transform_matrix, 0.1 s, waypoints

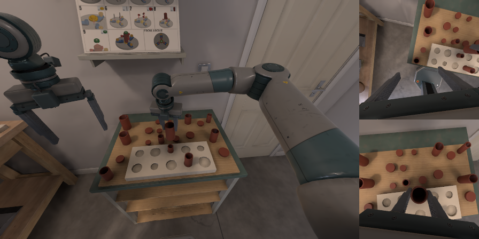R 590 -5 173, 24 -6 -97, -26 -97 0, 51. L 448 285 314, 0 0 -100, 34 -94 0, 128. Base. Camera 141 -7 596, 77 -8 -64, -10 -99 0
right matrix: 0.936 -0.259 0.240 0.590 -0.252 -0.966 -0.061 -0.005 0.247 -0.004 -0.969 0.173; gripper: 0.051
left matrix: 0.939 0.344 0.001 0.448 0.344 -0.939 -0.002 0.285 0.001 0.002 -1.000 0.314; gripper: 0.128
base: 0.000 0.000 0.000

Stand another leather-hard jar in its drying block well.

right matrix: 0.939 -0.259 0.226 0.500 -0.251 -0.966 -0.062 -0.001 0.234 0.002 -0.972 0.173; gripper: 0.049
left matrix: 0.939 0.344 0.002 0.449 0.344 -0.939 -0.001 0.285 0.002 0.001 -1.000 0.314
